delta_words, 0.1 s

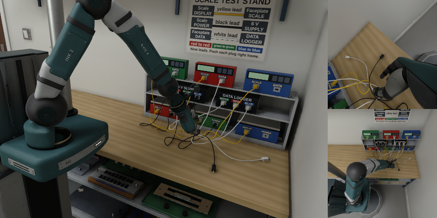R 163 422 890, 53 46 71, 11 79 -60, 17, tips 15 24 124, 15 69 125, 7 43 74. Base. Camera 584, 2 37 93, 100 -5 0

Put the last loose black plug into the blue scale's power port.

R right 0 close 1t500500500i500500500m500501500 B511500501
